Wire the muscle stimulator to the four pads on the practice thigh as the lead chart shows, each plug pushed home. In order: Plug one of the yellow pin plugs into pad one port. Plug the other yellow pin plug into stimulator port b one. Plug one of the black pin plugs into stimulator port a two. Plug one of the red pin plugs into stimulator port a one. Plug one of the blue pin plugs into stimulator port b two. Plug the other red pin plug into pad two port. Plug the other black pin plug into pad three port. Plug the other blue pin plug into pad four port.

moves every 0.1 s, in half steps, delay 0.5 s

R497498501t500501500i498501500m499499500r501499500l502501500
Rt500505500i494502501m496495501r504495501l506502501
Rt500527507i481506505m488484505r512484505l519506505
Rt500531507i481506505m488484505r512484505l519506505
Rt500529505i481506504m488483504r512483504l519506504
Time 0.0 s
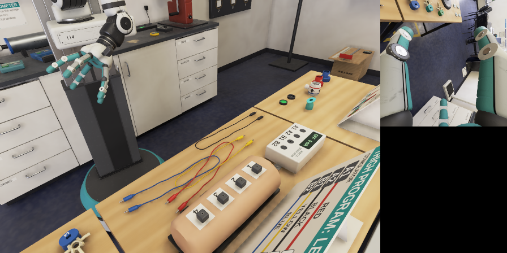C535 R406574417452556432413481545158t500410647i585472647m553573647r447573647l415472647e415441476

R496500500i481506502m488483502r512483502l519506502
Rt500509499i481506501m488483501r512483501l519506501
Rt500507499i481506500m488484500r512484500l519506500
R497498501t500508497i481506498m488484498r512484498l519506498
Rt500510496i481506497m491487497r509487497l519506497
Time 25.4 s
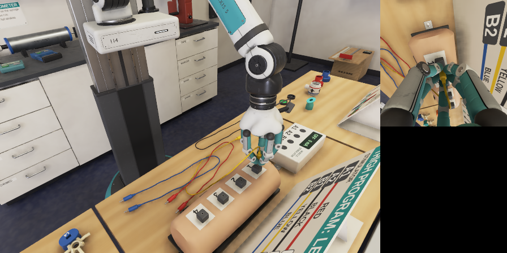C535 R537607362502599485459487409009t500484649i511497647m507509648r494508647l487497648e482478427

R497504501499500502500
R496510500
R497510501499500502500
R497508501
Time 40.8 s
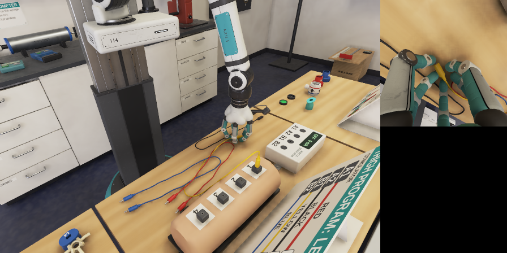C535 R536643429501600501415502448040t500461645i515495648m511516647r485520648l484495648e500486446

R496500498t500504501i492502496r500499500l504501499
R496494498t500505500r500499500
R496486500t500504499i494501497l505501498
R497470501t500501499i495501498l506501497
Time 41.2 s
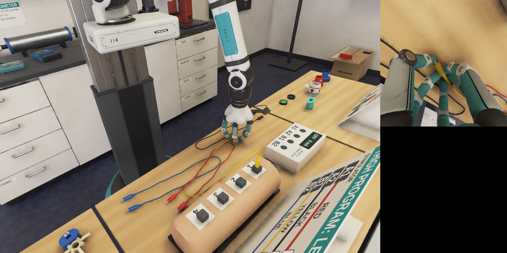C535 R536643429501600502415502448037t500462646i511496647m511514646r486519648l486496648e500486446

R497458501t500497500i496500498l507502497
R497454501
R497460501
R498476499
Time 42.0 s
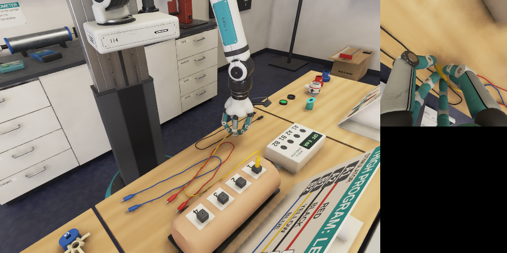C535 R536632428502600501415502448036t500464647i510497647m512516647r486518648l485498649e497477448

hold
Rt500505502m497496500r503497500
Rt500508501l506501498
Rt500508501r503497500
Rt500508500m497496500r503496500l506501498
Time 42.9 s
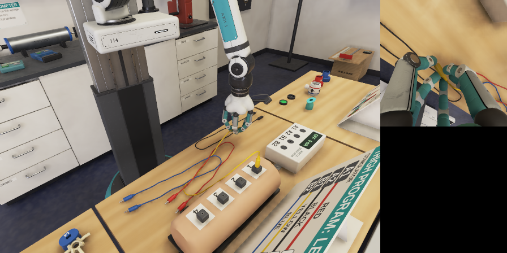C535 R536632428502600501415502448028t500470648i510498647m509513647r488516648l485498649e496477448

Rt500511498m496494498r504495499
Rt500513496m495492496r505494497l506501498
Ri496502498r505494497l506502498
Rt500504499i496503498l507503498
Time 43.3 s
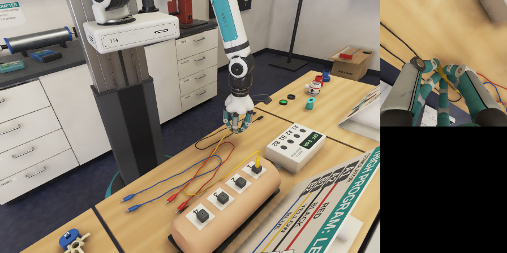C535 R536632428502600501415502448019t500477649i510497647m508511648r490513648l486499650e496477448

Rt500502500m495494496r504494497l508504497
R500494500t500501500m494495496
R500474500
R505452498498496499500
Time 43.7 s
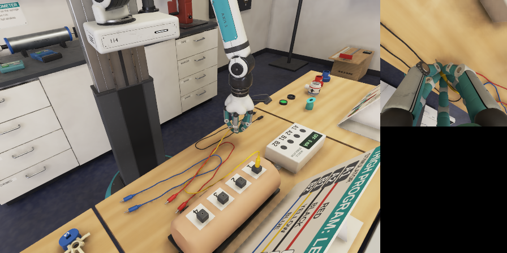C535 R536632428502600501415502448010t500486648i509496646m507509648r492511649l485498651e496477448

R523440488489482495500
R545440478482468492500
R566452470475452493500
R576468466471440496500
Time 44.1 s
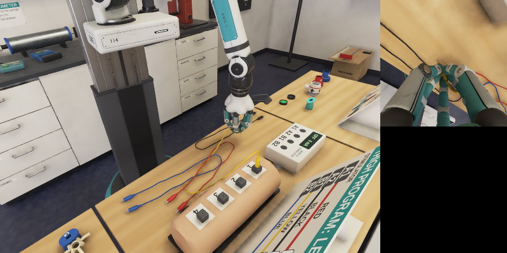C535 R537630428502600501415502448010t500486649i509497647m507509648r492511649l486499651e496475448

R577478464467438501500
R575478465464438506500
R573478469461442513500
R573478469457448518500
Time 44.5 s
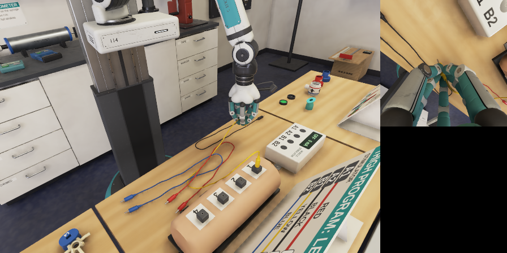C535 R544619424506599492426499433010t500486649i509497647m507509648r492511649l486499651e494468453

R564484474454462523500
R554490478454476525500
R540500485460488521500
R526512490469494515500
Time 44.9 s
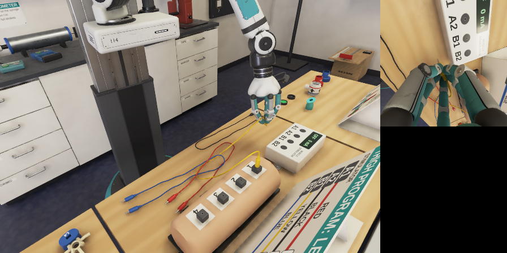C535 R562614416512595472465477409010t500486649i509497647m507509648r492511649l486499651e498473457

R514526493481496509500
R506532496489498504500
R500520500493500501500
hold
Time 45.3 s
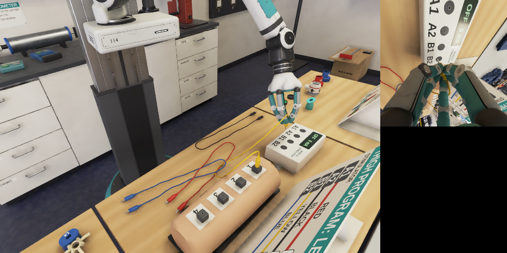C535 R576611409506583445496445417010t500486649i509497647m507509648r492511649l486499651e506485463

hold
hold
hold
hold
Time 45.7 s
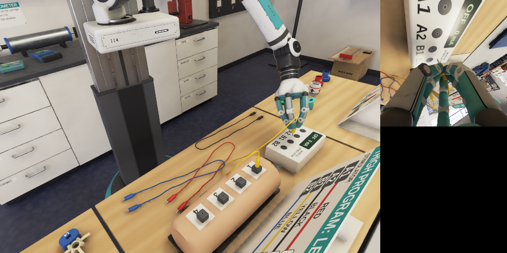C535 R579617407502576435502435424010t500486649i509497647m507509648r492511649l486499651e509495465

hold
R496508500506500501500
R496516498512500503500
R497516497510500502500
R496512498508500501500
R497508501
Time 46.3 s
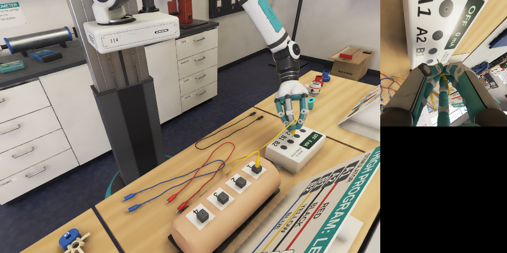C535 R579617408502575434502434425010t500486649i509497647m507509648r492511649l486499651e510495465

R497506501
R497506501
R497504501
R497504501
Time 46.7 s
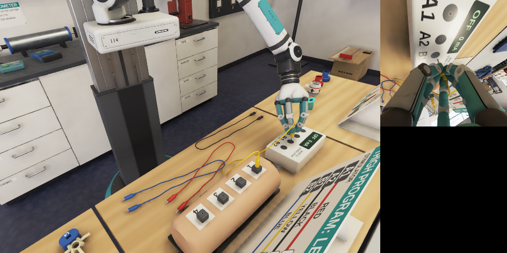C535 R579620407501579439503439421010t500486649i509497647m507509648r492511649l486499651e509497463

R496504500
R496506500
R496506500
hold
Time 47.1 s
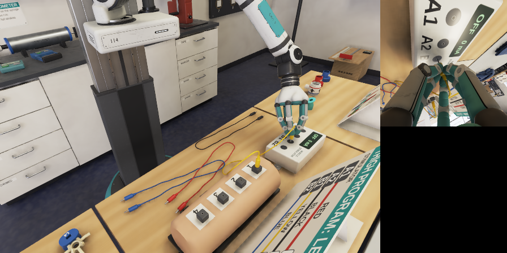C535 R579622407500580440503440420010t500486649i509497647m507509648r492511649l486499651e510499463

hold
hold
hold
R497504501l507503497
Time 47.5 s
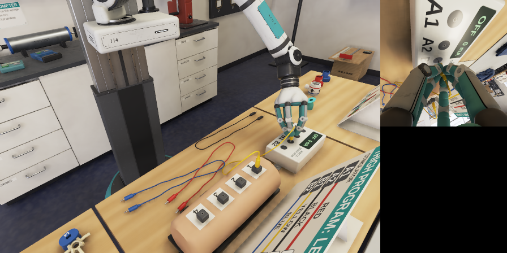C535 R579623407501580440503440420010t500486649i509497647m506509648r492512649l486499651e510499463

R498508499
R496512500l506502498
R496516500
R496518500
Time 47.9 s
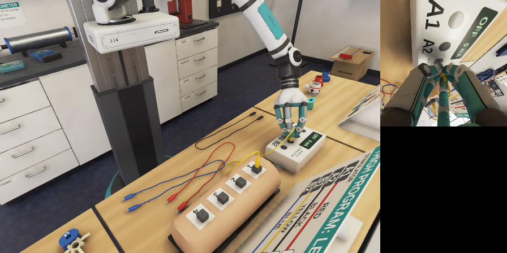C535 R579624407500580440503440420010t500486649i509497647m506509648r492512649l486499651e510500463

R493520501i497501499r504492496
R492522503
R494522504
R494516499
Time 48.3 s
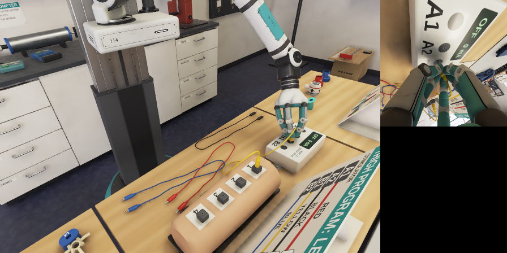C535 R579625407501580440502440420011t500487649i509498646m507510648r492512650l485500652e510501463

R492516499
R493516497
R495516496l506501498
hold
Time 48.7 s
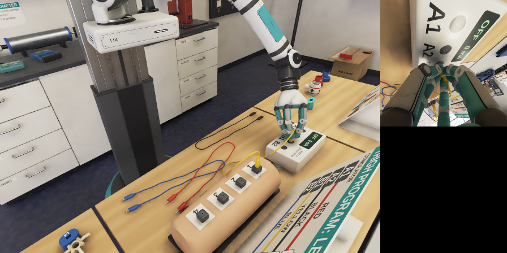C535 R579626408501580439503439421012t500487648i508498646m506511648r491514650l485501652e510503463

R495506502
R495502502
R495500502
hold
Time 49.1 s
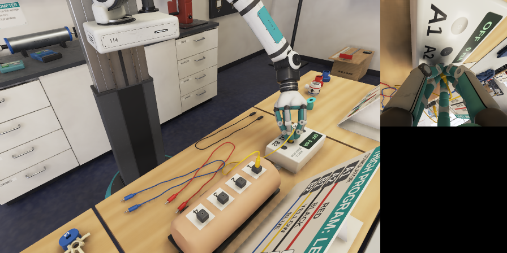C535 R579627407501580440503440420012t500487648i509498647m506511648r491514650l485502652e511504463

R495500502
hold
hold
R496496500
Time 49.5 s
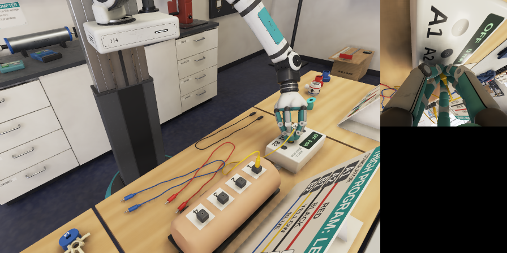C535 R579627407501580440503440420012t500487648i509498647m506511648r491514650l484502652e510503463

R496494500
hold
hold
Rt500489499i508498501m505507501r495507501l492496502
Rm506506501l494492502
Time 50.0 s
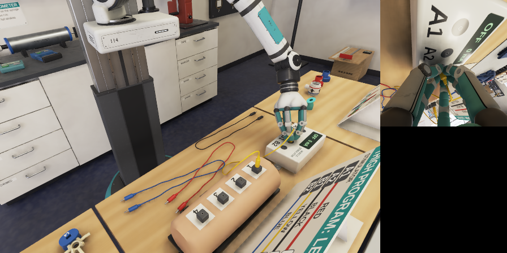C535 R579627407501580440503440420012t500486649i509497647m506510648r491513650l484501652e510503463

Rt500489498i508498500r494506500l495490501
Rt500489497i508497500m506506500r495506500l493494501
Rt500492499i508497500m505507500r495507500l492498501
Rt500498501i508497500m504507500r497505499l493501500
Rt500504503m504506499r499502499l497502499
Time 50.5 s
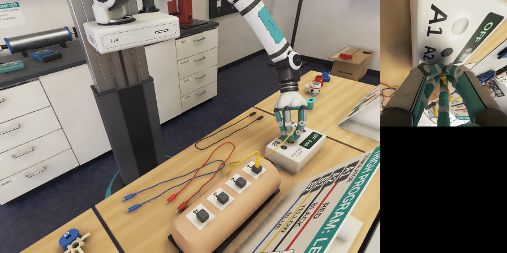C535 R579627407500580440503440420020t500481647i513496647m509513648r489516650l481498653e510502463

Rl500502498
Rt500502502l503502497
Rl504501498
Rt500501501
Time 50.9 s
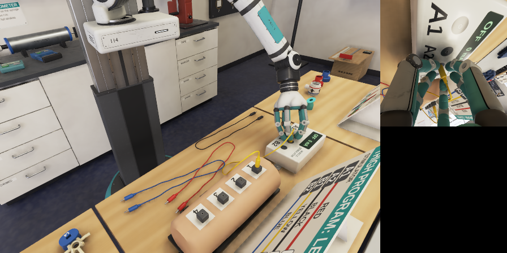C535 R579627407500580440503440420036t500475644i522493647m515520649r484523650l474493654e510502463

Rt500501501
R497494503t500502501
R496476509t500502501
R497454516503500499500r500501499l500499499
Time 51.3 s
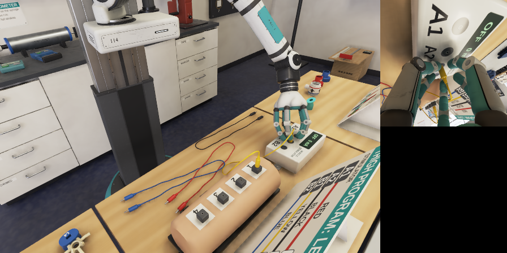C535 R579627407500580440503440420036t500480647i525492647m517524648r484523649l477495651e510502463

R495436526505500498500m501501500r499501499l496498499
R491430535510502493500m501501499r499501498l494496499
R487438544517504486500l495497499
R482456549527506479500r499501499l498498498
R476484555536512474500l501500498
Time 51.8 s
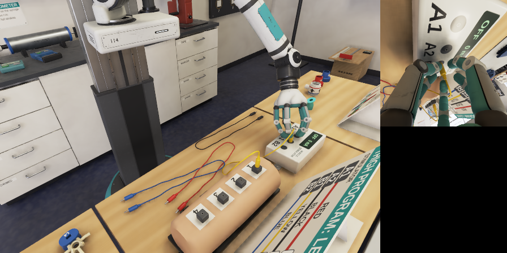C535 R579622409501581441502441419034t500482648i525492647m517524648r484523649l477495651e510497464

R471508559542522470500l502500498
R467522569543536473500
R464528576542548479500l501500499
R463530582539556487500
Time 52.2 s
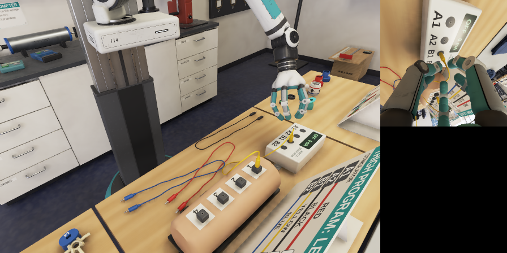C535 R577609420510588454493455411036t500482648i525492647m518525647r483524647l473492649e505480466

R462530586536558494500
R463532588531558503500
R463534588528554510500
R468540576524542515500
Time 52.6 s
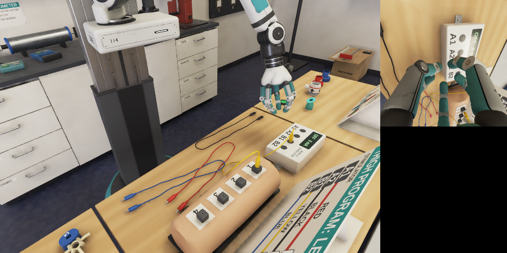C535 R570615437517596478459487410036t500482648i525492647m518525647r482525647l475492647e501472465

R477544557518528514500
R485544533511516509500
R492538514
R494522504502502501500
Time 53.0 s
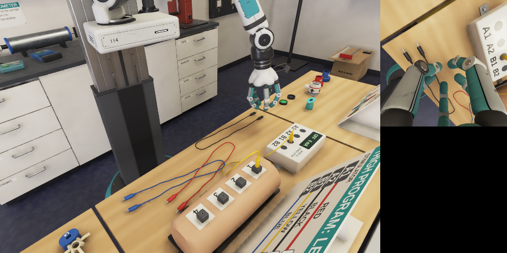C535 R563621454510599492428502430036t500482648i525492647m518525647r482525647l475492647e502473470

hold
hold
Rt500491499
Rt500489498
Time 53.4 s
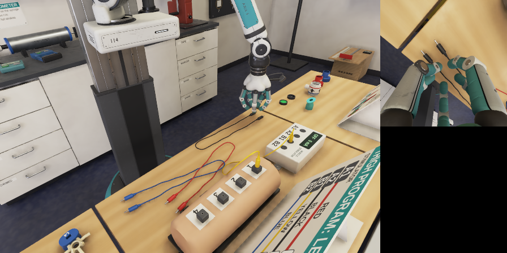C535 R560631463502600500419502441036t500482648i525492647m518525647r482525647l475492647e506481471

Rt500488498
Rt500487500
hold
hold
Rt500498500
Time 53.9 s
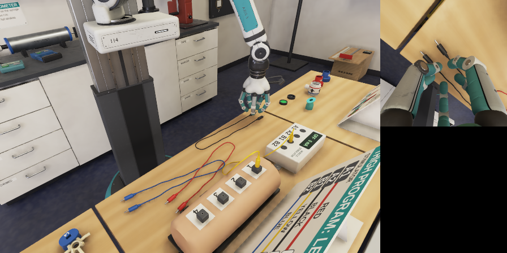C535 R560632463502600501419502442041t500476647i525492647m518525647r482525647l475492647e506481471

hold
hold
R511508500499500502500
R525520498
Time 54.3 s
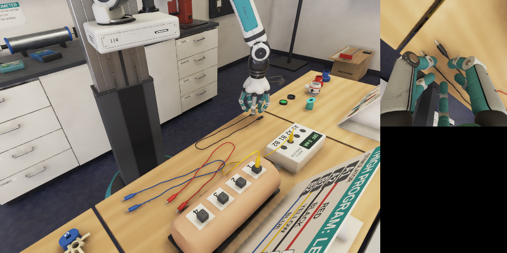C535 R560632463502600501419502442048t500464647i525492647m518525647r482525647l475492647e506481471

R525528498498500504500
R521528498498500504500
R509526500
R499522497
R495516498
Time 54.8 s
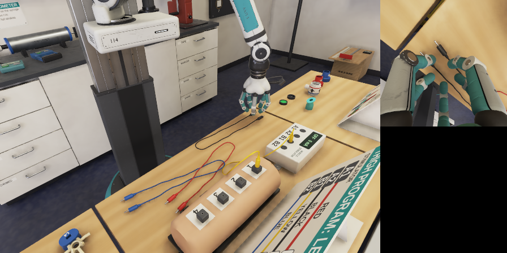C535 R562633463501600500419501442049t500463647i525492647m518525647r482525647l475492647e508485471

R496512500
R497508501502500496500
R496504498504500495500
R496502498503500497500
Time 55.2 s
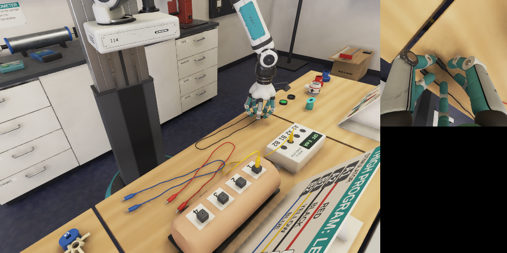C535 R565640462499600500419499442049t500463647i525492647m518525647r482525647l475492647e510492471

R496502500
Rt500501500
hold
Rt500502500
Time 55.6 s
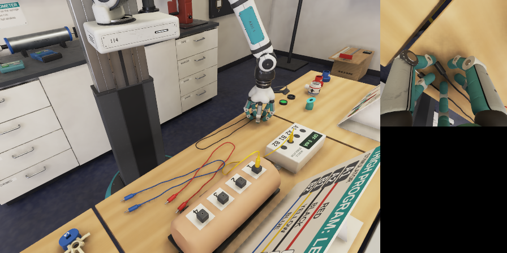C535 R565642462500600501419501442049t500464646i525492647m518525647r482525647l475492647e510494470

Rt500502500r499501500
hold
hold
Rt500500499
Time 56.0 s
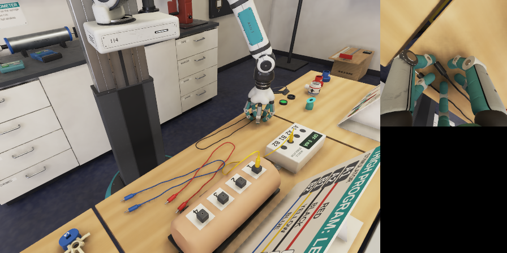C535 R565643462501600502419502442049t500463647i525492647m518525647r482524647l475492647e510494470

Rt500498500
Rt500496500
Ri496502501m497496501r503496501l504501501
hold
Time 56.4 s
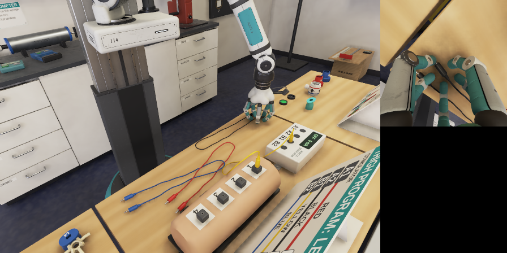C535 R565643462501600502419502442048t500465647i525492647m518525646r482525647l475492647e510494470

Ri496502500l504501500
Rt500501500i496502500m497496500r503496500l504502500
Ri495501500m497496500r503496500l504502500
Rt500502500l504502500
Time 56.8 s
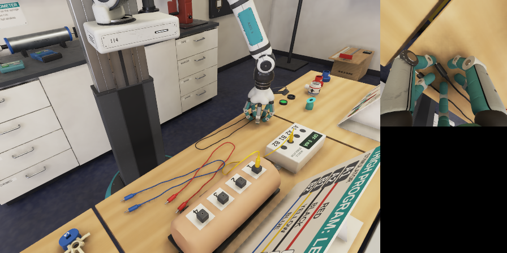C535 R565643462501600502419502442050t500463646i525492647m518525646r482525647l475492647e510494470

Ri495501500m497496500r503496500l505501500
Ri495501500m496496499r503495499l505501499
hold
Ri493502498m500500499r500499499l507502498
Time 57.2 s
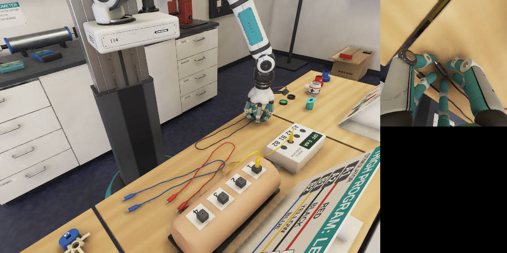C535 R565643462501600502419502442043t500462646i520494648m515520647r485521648l480493648e510494470

Ri492502497l506502498
Ri493502497l506502498
Rl507502497
Rt500501500r500501500l508502496
